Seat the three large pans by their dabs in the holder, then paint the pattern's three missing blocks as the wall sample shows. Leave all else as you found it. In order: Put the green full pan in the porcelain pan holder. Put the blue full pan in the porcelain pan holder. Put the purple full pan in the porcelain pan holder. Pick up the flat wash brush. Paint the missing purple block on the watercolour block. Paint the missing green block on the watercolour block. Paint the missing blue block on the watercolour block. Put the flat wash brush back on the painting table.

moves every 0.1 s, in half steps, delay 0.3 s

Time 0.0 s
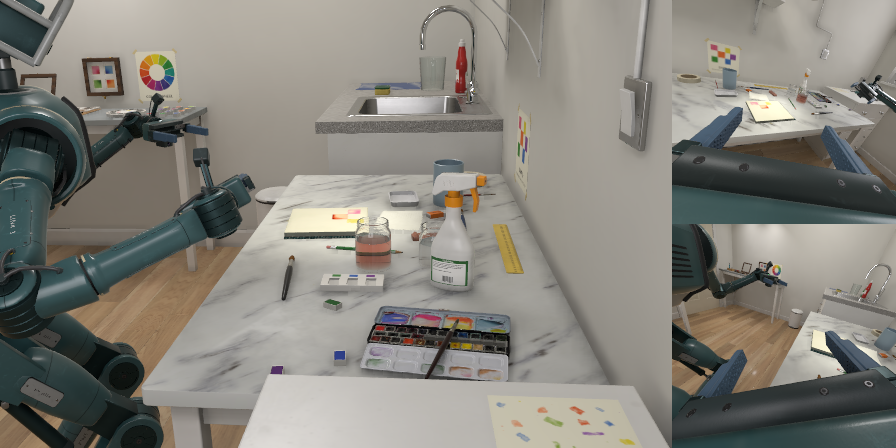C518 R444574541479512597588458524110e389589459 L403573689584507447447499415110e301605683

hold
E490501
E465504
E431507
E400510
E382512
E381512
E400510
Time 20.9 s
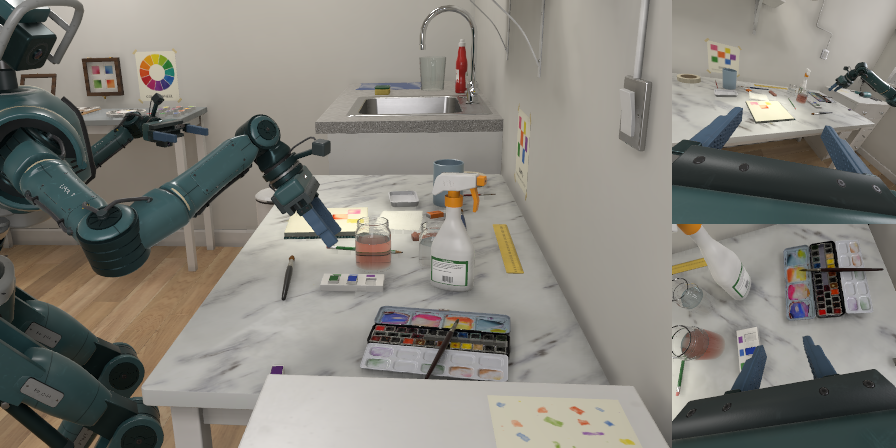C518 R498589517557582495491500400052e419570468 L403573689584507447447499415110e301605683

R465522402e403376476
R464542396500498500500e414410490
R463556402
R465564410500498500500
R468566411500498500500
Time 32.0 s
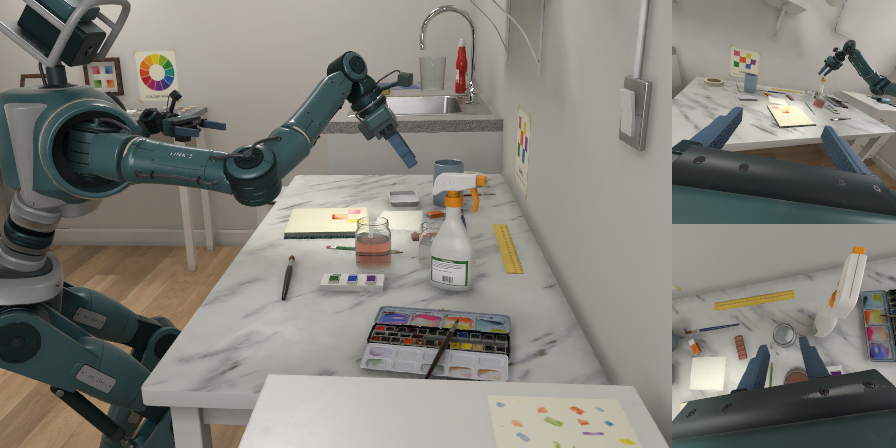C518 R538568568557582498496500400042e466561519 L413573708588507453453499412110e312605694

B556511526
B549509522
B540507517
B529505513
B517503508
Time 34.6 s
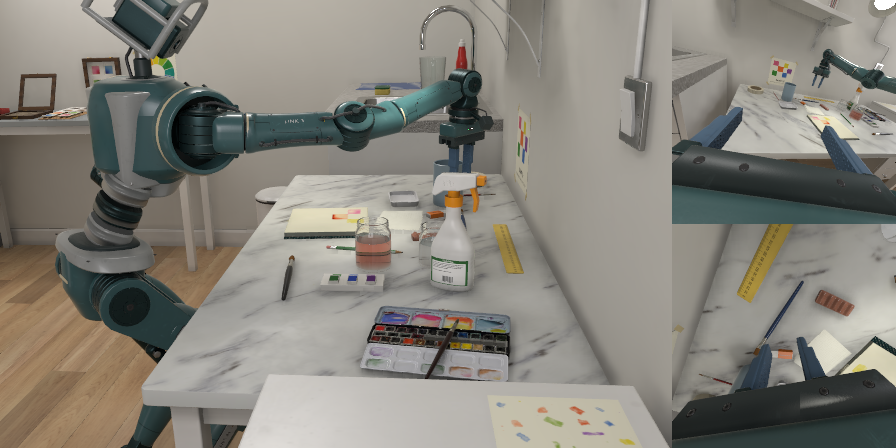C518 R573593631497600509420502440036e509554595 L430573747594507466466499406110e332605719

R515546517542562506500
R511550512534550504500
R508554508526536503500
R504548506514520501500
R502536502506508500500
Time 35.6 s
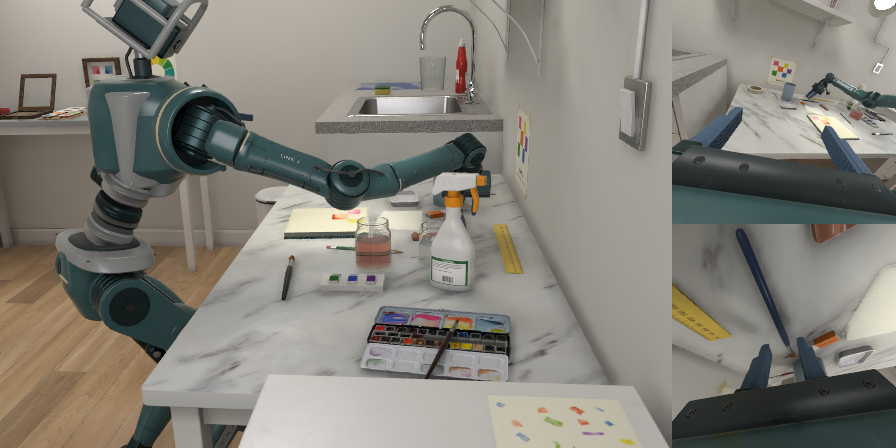C518 R578616638508582557401500514036e505582576 L430573747594507466466499406110e332605719

R500502502
R500506504500498500500
R498510506500496502500
R498510506500496502500
R500510504
R500510502
R500512500
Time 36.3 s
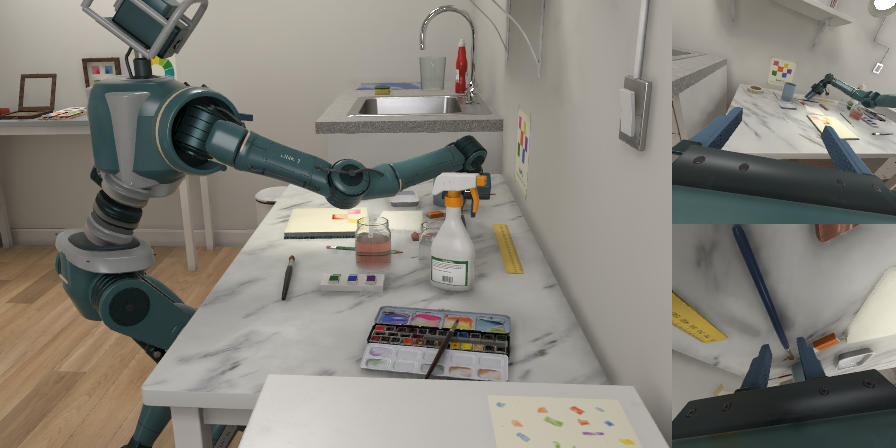C518 R577618639507582557401500512036e505582578 L430573747594507466466499406110e332605719

R500512500
R500510500
R500508500
R500508500
R500506500
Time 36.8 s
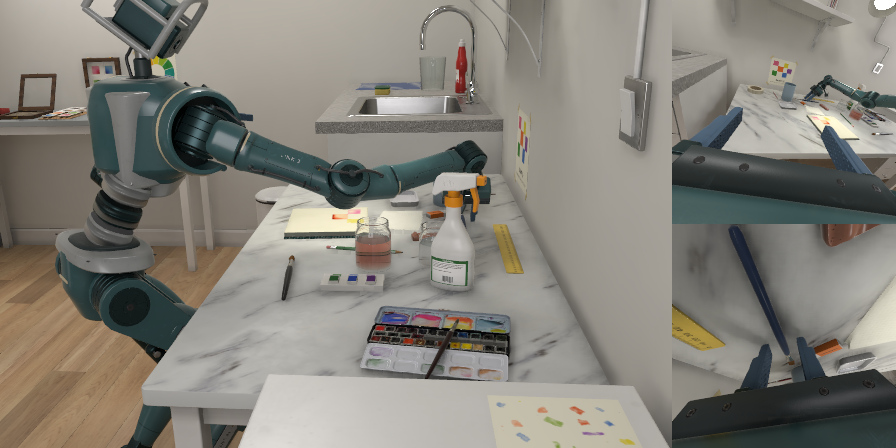C518 R577621639506582557401499511036e505582579 L430573747594507466466499406110e332605719

R500508500
R500500500
hold
hold
hold
hold
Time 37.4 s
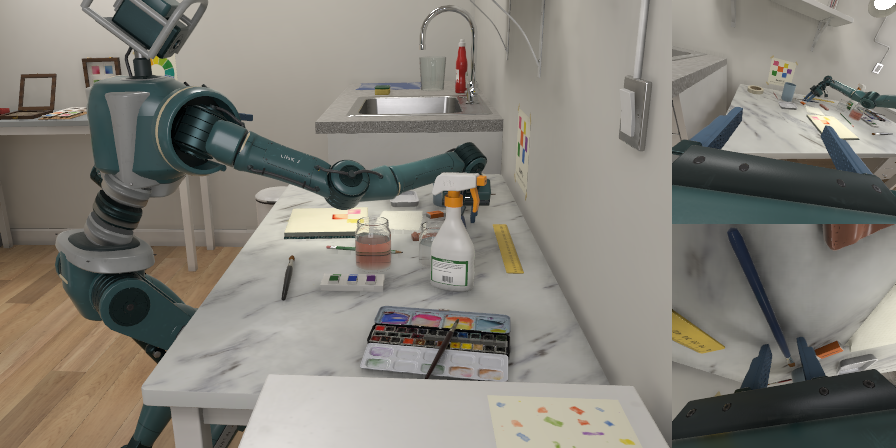C518 R577621639506582557401500511036e505582579 L430573747594507466466499406110e332605719

hold
hold
R500500498498500500464
hold
R500500500500500500500
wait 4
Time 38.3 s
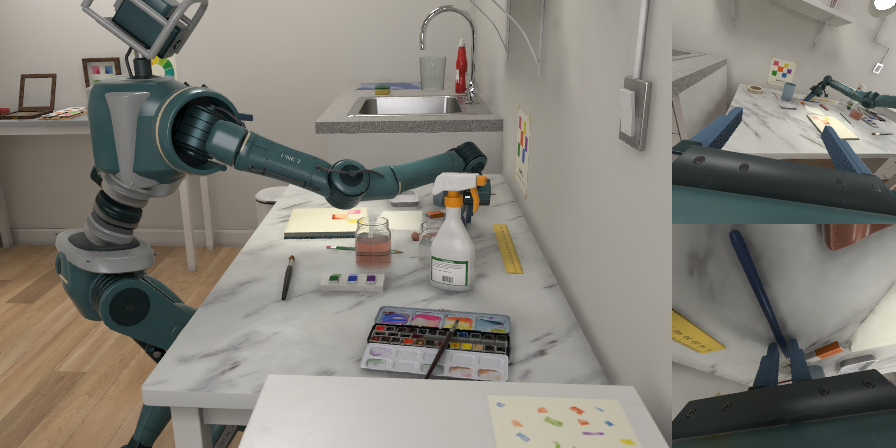C518 R577621639506582557401499511011e505582579 L430573747594507466466499406110e332605719

hold
R500486500
R500470500
R500446500
R500426500
R500410500
R500406500
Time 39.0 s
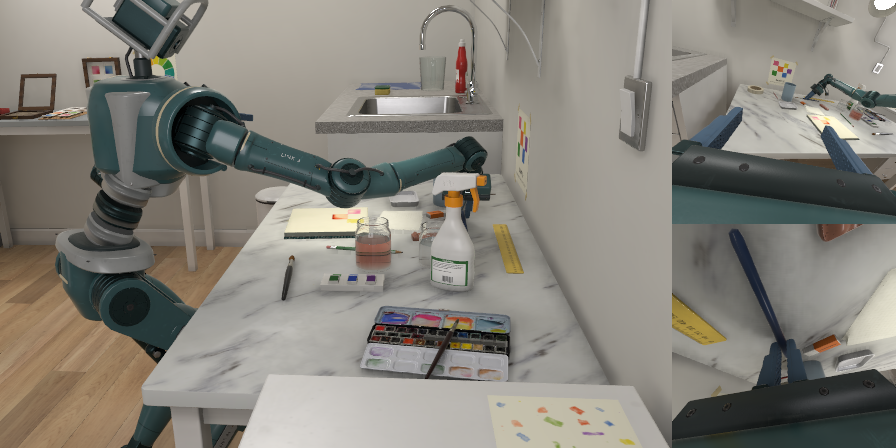C518 R577618639506582557401500511010e505581578 L430573747594507466466499406110e332605719

R500408500
R500416500
R500438500
R500462500
R502484500
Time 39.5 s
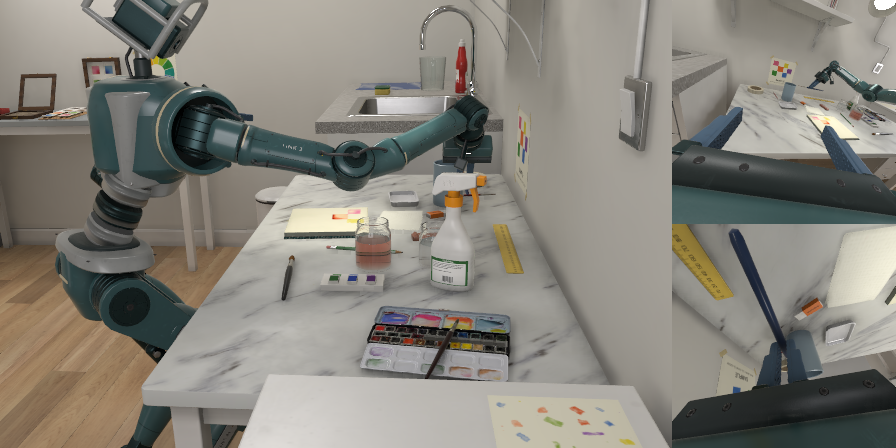C518 R577593639506582557401500511010e508572578 L430573747594507466466499406110e332605719

hold
hold
hold
B499500499
B493503495
B481509487
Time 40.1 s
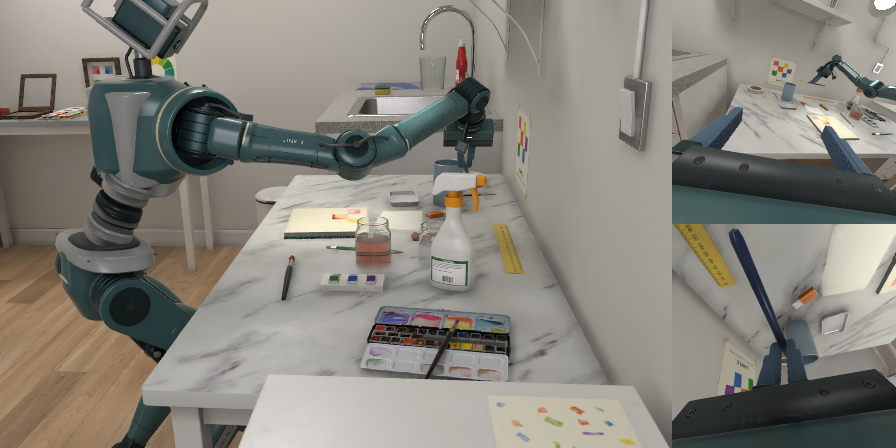C518 R577586639506582557401499511010e509567579 L430573747594507466466499406110e332605719

B468516477
B457522469
B450525464
B446527461
R498498500 B446527461
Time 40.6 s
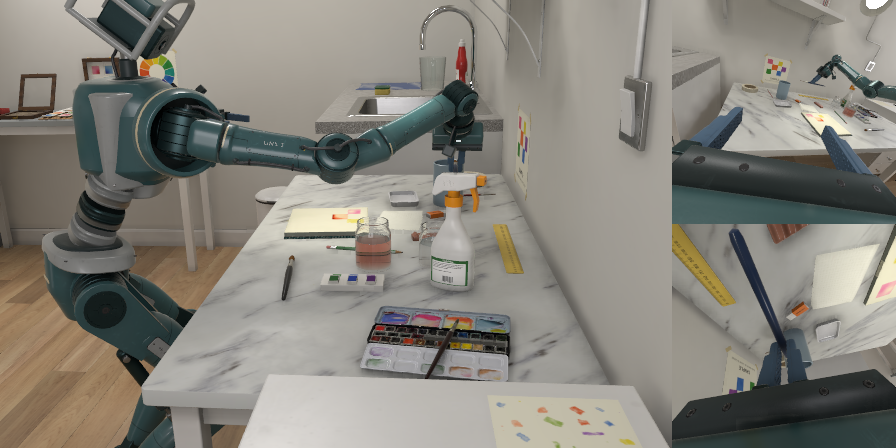C518 R568586628509582556401499516010e500567573 L426573743592507461461499408110e328605719

B451525464
B459521470
B469516477
B482509486
hold
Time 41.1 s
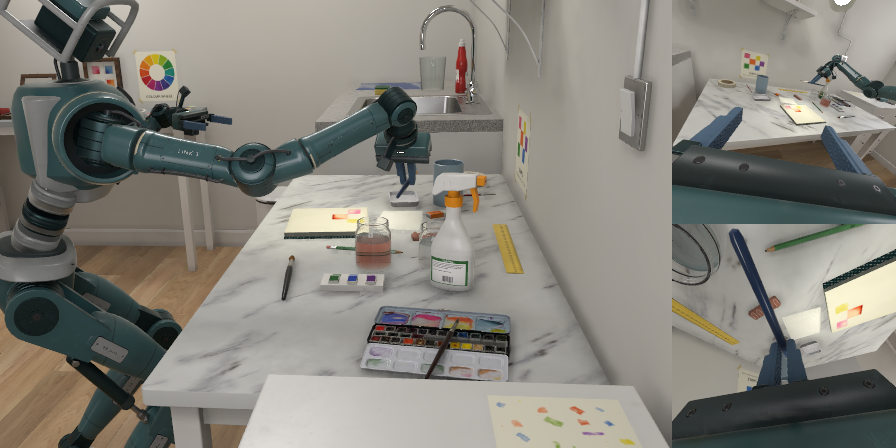C518 R537586598517582555404500530010e462567554 L412573732586507449449499414110e312605722

hold
hold
hold
hold
hold
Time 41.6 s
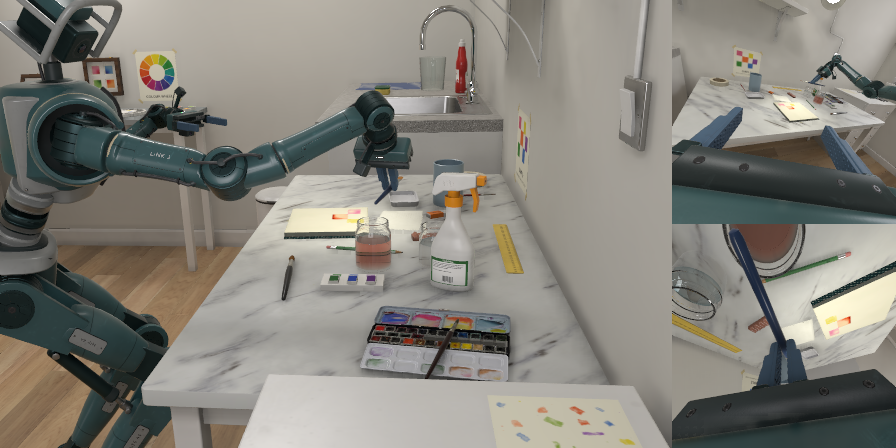C518 R529587592518582554406499533010e449567549 L409573730584507446446499416110e307605724

R501496498495494497500
R505490495490486492500
R509482489479474485500
R514476484469464477500
R518470481460456474500
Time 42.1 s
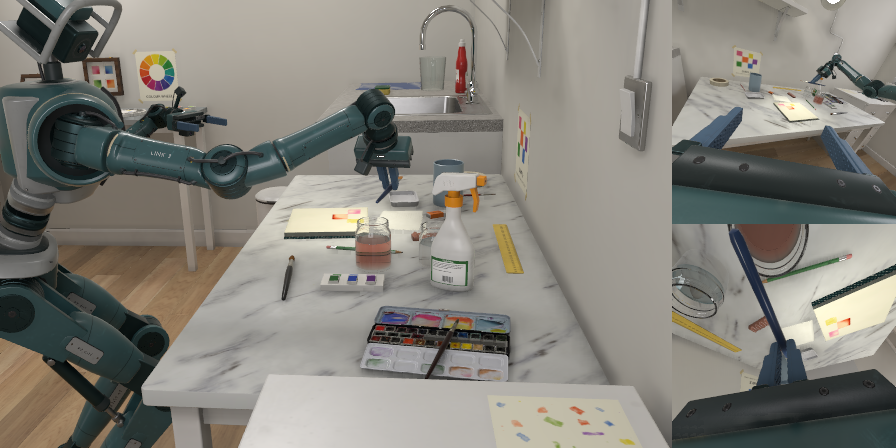C518 R529586592518583553405501531010e450566549 L409573730584507446446499416110e308605724

R521466478457450470500
R523464477457448470500
R522462475457448470500
R523462477456448468500
R525462479456448468500
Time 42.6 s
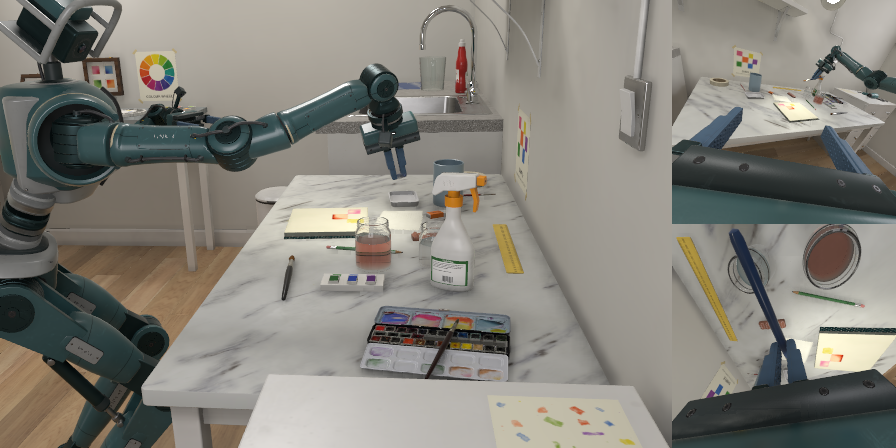C518 R534578587522592531404527488010e452554555 L409573730584507446446499416110e308605724

R527466478456448468500
R529472478457448470500
R532486473457448470500
R536498473456448468500
R540508471456448468500
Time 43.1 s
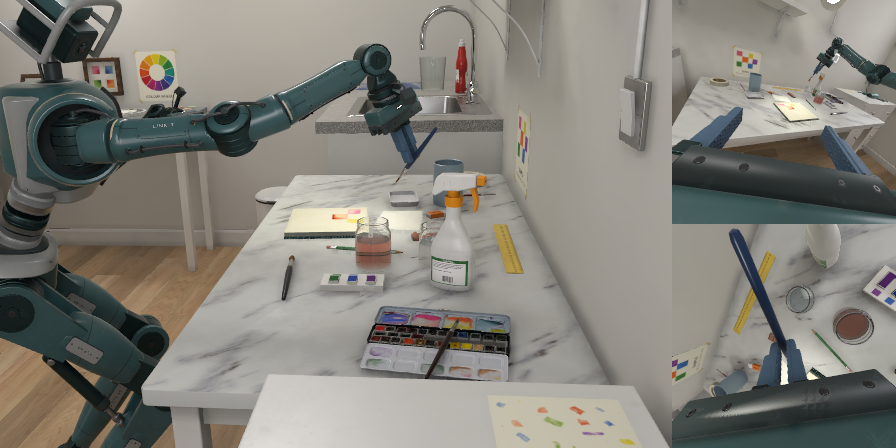C518 R540569581540592507433534434010e452548557 L409573730584507446446499416110e308605724

R538510473457450470500
R535516476462454473500
R530526481467460478500
R519550486479474485500
R507574494492488494500
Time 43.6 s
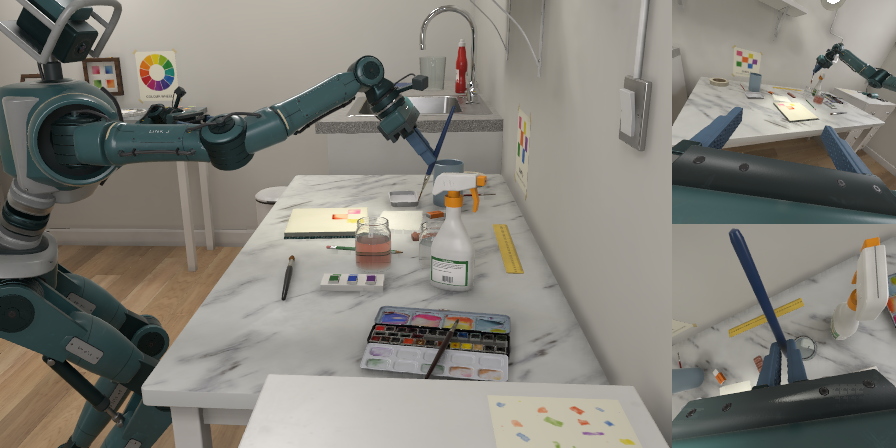C518 R550569574563577496479512403010e451552548 L409573730584507446446499416110e308605724

R501588498498498499500
R500584500500500500500
R500564500
R500540500
R499520504
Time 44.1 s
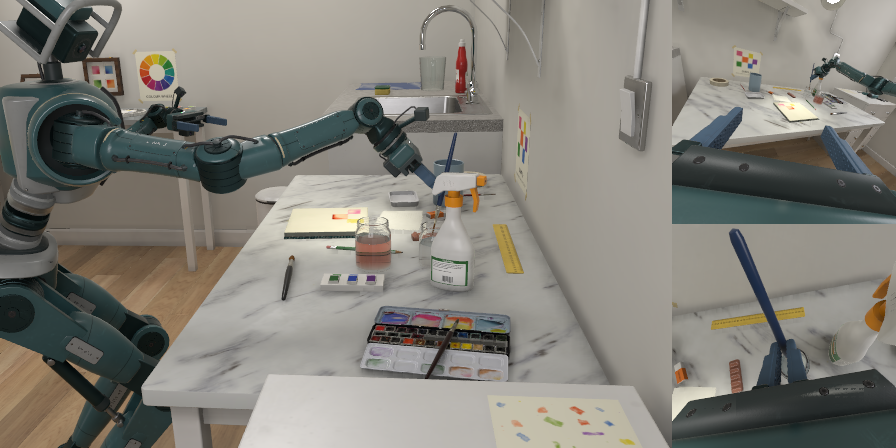C518 R553584571570571497496500400010e448561541 L409573730584507446446499416110e308605724

R500506506
R499500498
R499500488
R500500492
R501500502
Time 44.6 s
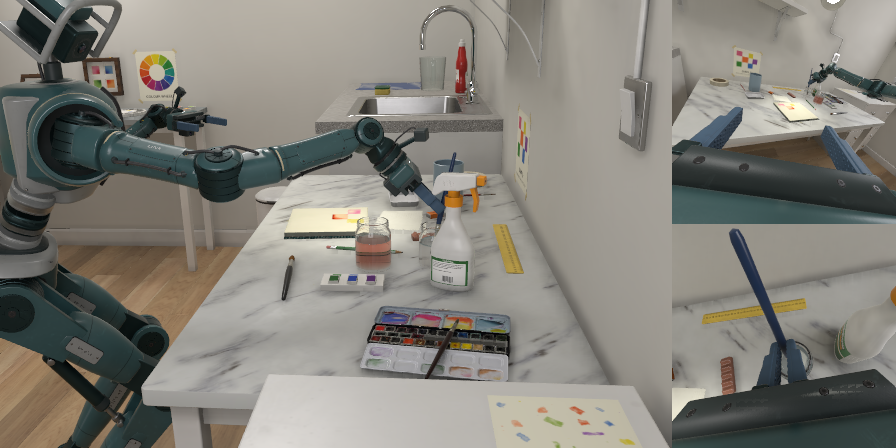C518 R553594572570571497496500400010e448566541 L409573730584507446446499416110e308605724

hold
hold
hold
R500488500
R500472500
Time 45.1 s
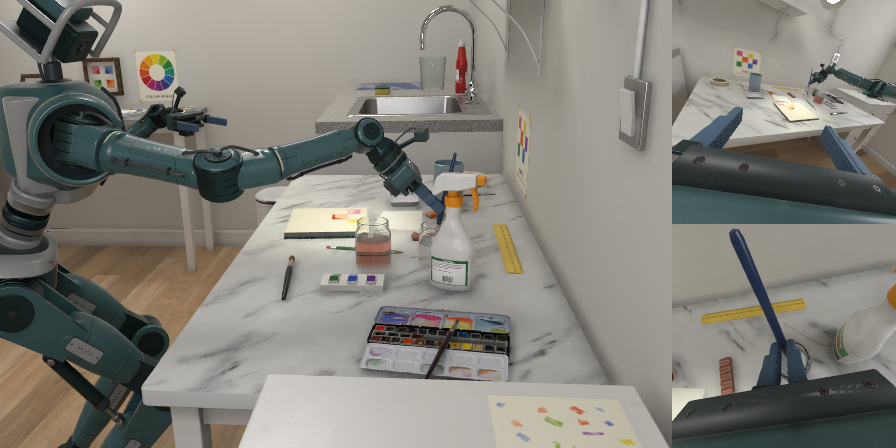C518 R553594571570571497496500400010e447566540 L409573730584507446446499416110e308605724

R501446502
R500428500
R498418501
R497422497
R486446487
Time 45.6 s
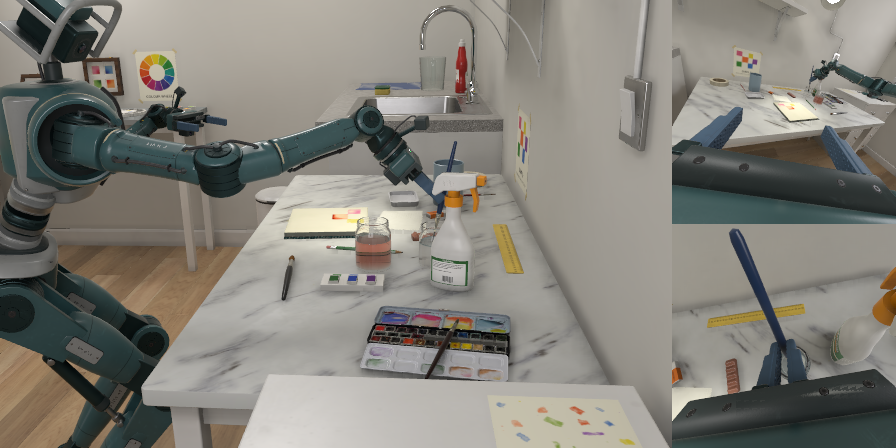C518 R553586571570571497496500400010e448563541 L409573730584507446446499416110e308605724

R472476474501500502500
R454506454499500504500
R438524440500500506500
R430534432502500506500
R427538429502500506500
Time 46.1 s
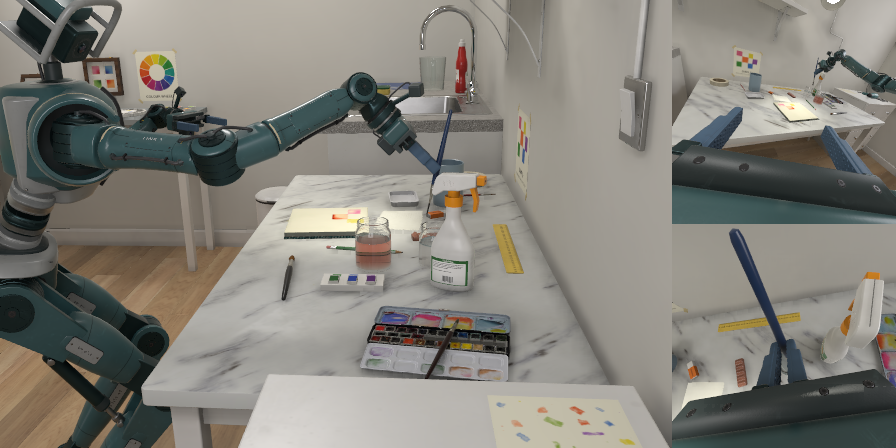C518 R549572567570572497496500400010e448557538 L409573730584507446446499416110e308605724

R425538429500500506500
R428538433500500508500
R442542445
R458546462501500504500
R478542479
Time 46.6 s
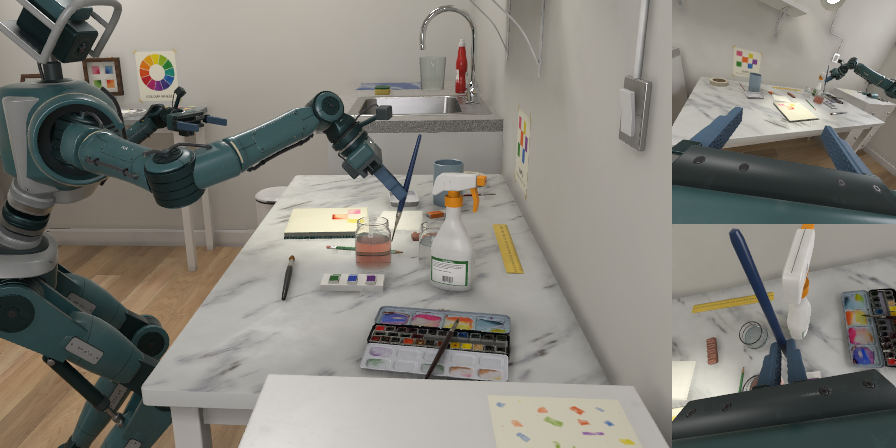C518 R532580551567574497496500400010e433560515 L409573730584507446446499416110e308605724

R492530492
R498518499
hold
hold
hold
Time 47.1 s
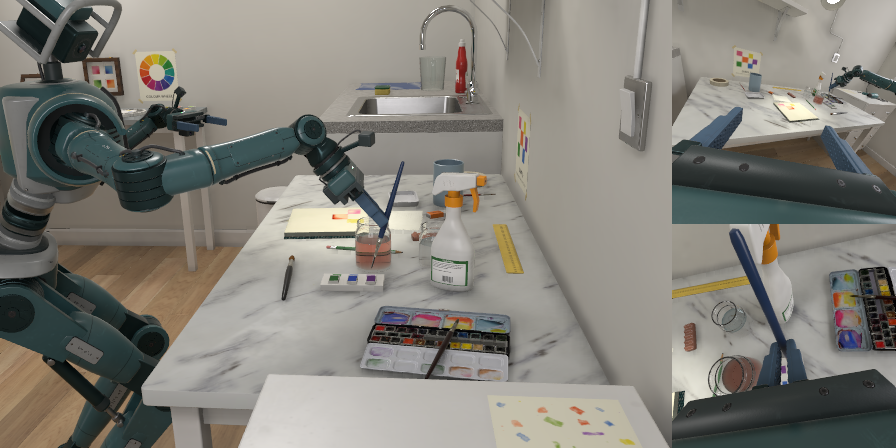C518 R522591542564577497496500400010e423559505 L409573730584507446446499416110e308605724

hold
hold
R502498501
hold
R502500499
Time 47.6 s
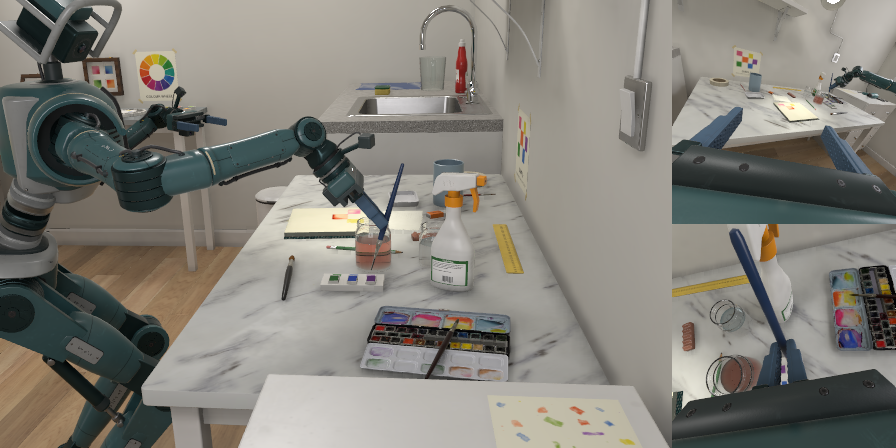C518 R522592542564577497496500400010e423559505 L409573730584507446446499416110e308605724

hold
hold
hold
R498504501
R496508499501498502500
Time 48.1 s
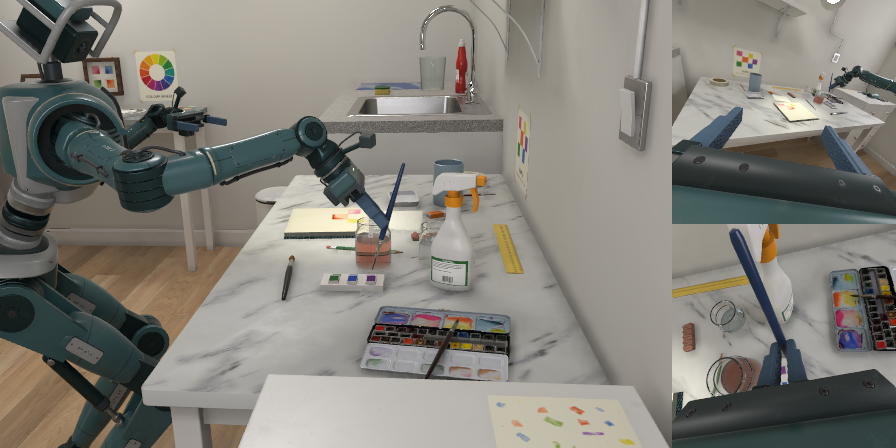C518 R522591542564577497496500400010e423559505 L409573730584507446446499416110e308605724

R496512499
R496510499
R496510499
R498508499
R500508500
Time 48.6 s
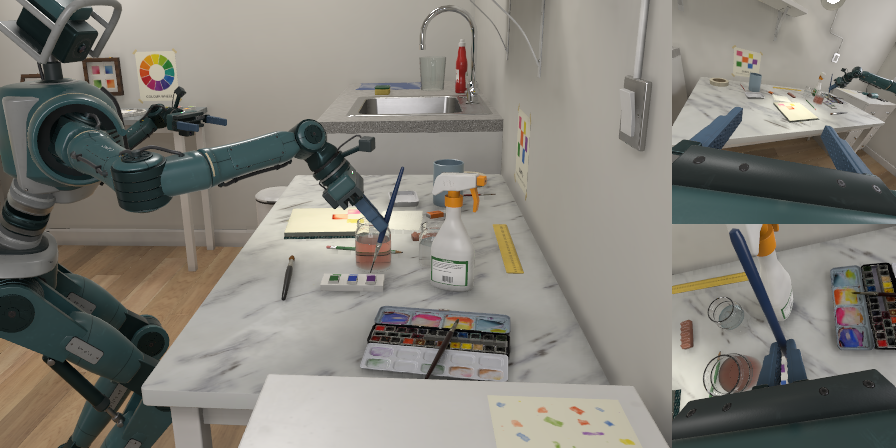C518 R522593542564577498496500400010e423559505 L409573730584507446446499416110e308605724

R500508500
R500508500
R500506500
R500506500
R500506500
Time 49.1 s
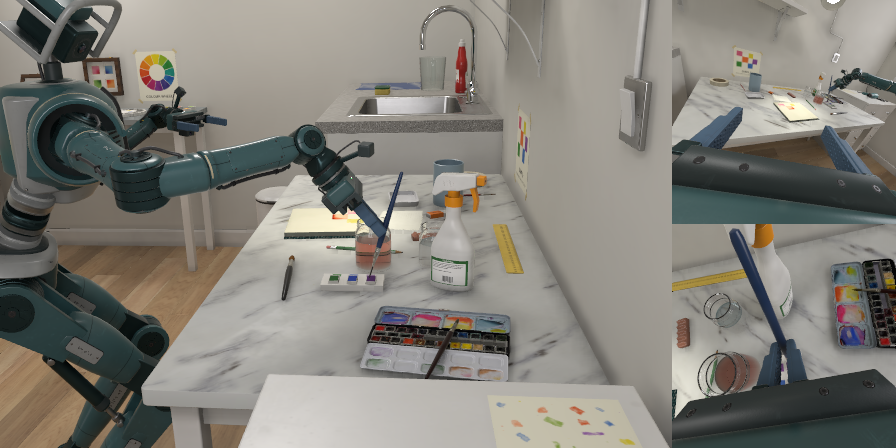C518 R521596542564577498496500400010e422559504 L409573730584507446446499416110e308605724

R500506500
R500508500
R500500500
hold
hold
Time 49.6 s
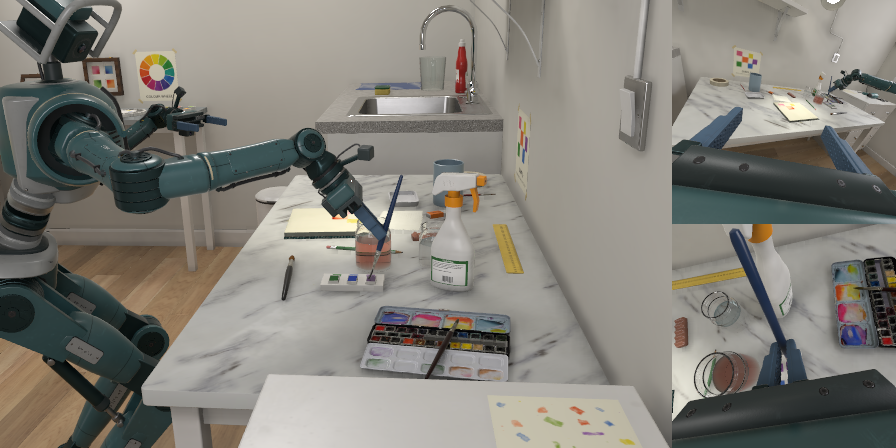C518 R521597542564577498496500400010e422559504 L409573730584507446446499416110e308605724

hold
hold
hold
R504500505498500501500
R506498509
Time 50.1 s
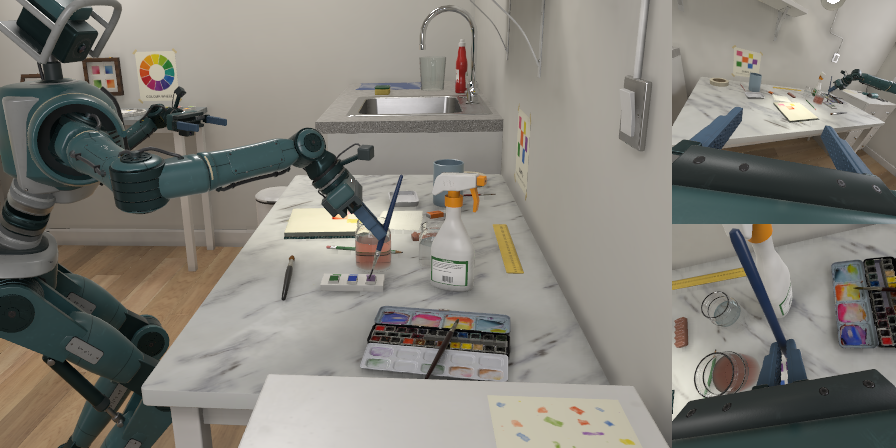C518 R521597542564577498496500400010e422559504 L409573730584507446446499416110e308605724

R504498499
R500498485
R500500494500502500500
R501500510
R501500504
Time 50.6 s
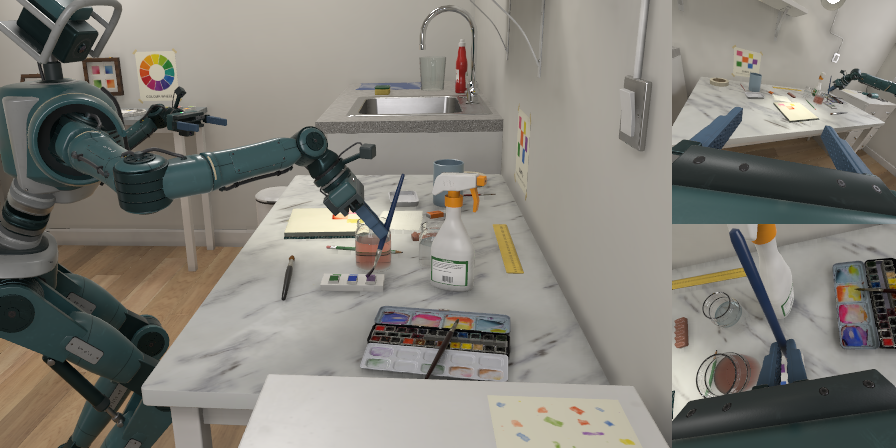C518 R522597542563577497496499400010e423560505 L409573730584507446446499416110e308605724

R499500488
R498500494
R501500512
R502500506
R499500490
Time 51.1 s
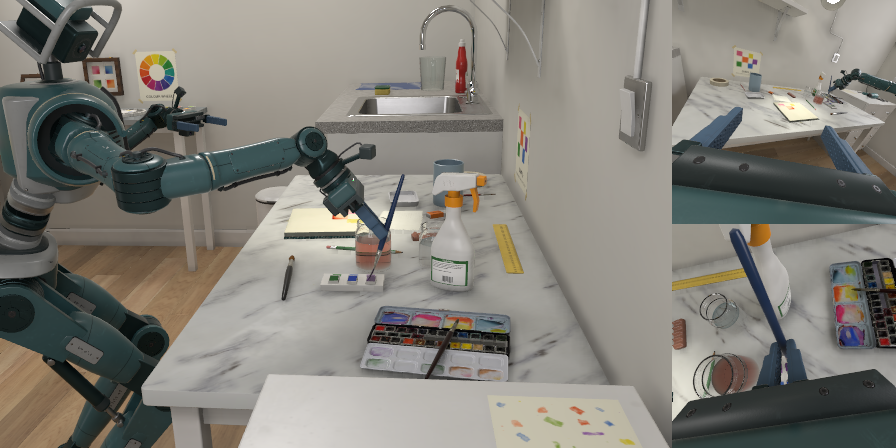C518 R522596541563577497495499400010e423560505 L409573730584507446446499416110e308605724

R498500494
R501502510
R503502510
R501500498
hold
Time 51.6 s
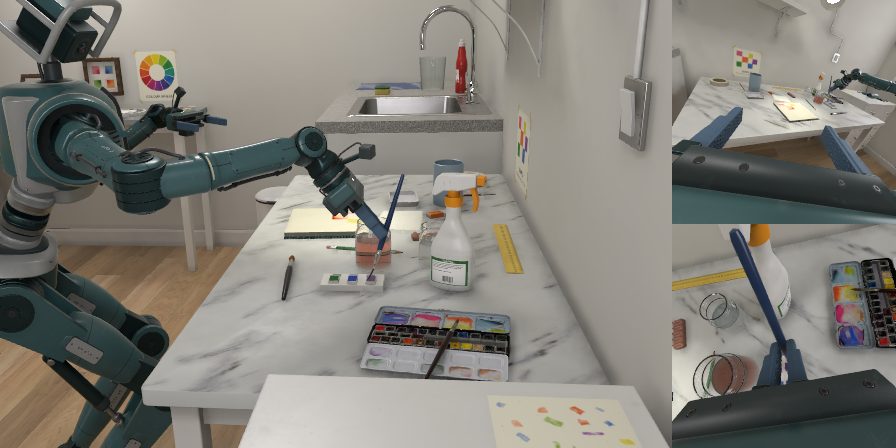C518 R522596541563577497495499400010e422560505 L409573730584507446446499416110e308605724

R499500496
hold
hold
hold
hold
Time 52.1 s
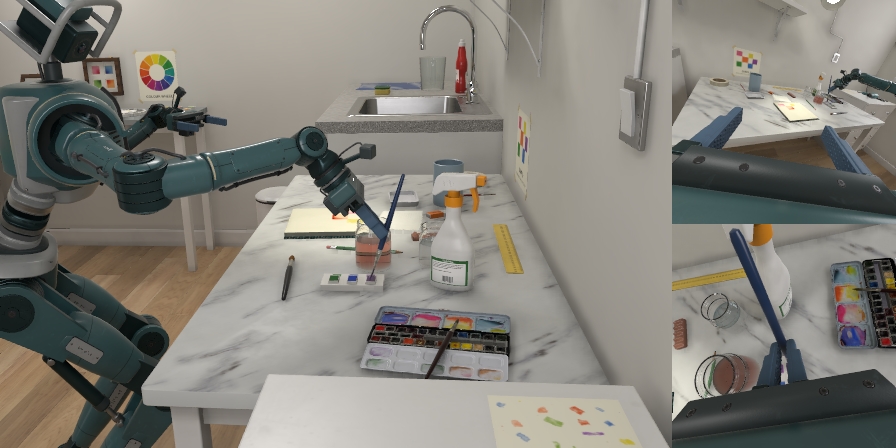C518 R522596542563577497496499400010e423560505 L409573730584507446446499416110e308605724

hold
R498502499
hold
hold
hold
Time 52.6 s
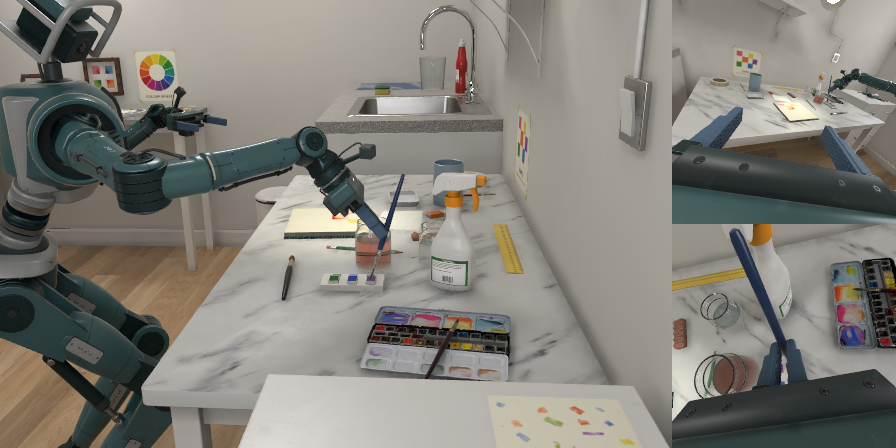C518 R522596542563577497496499400010e423560505 L409573730584507446446499416110e308605724

R501488502
R499474504
R488458516
R474452532
R457456553
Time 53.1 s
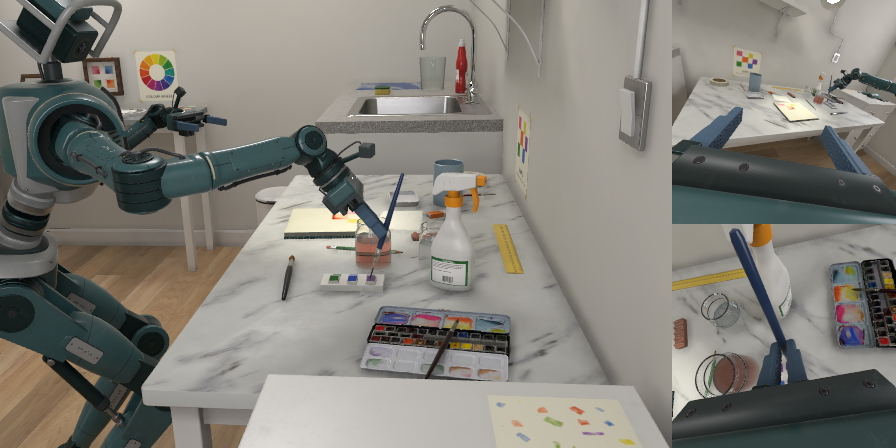C518 R522595542563577497496499400010e423560505 L409573730584507446446499416110e308605724

R442466570
R435470580
R433470582
R434470584
R437474588
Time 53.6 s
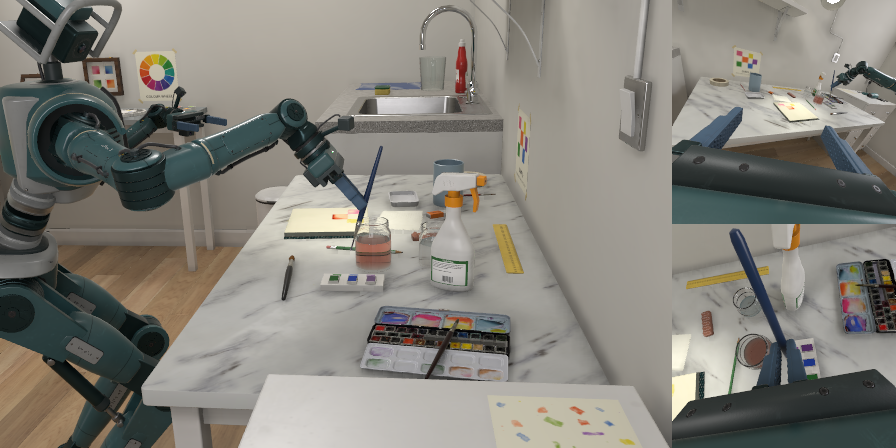C518 R511585554563577496496499400010e423558505 L409573730584507446446499416110e308605724

R447480593e546508546
R459488600
R473498605
R486508608500498500500
R500514608
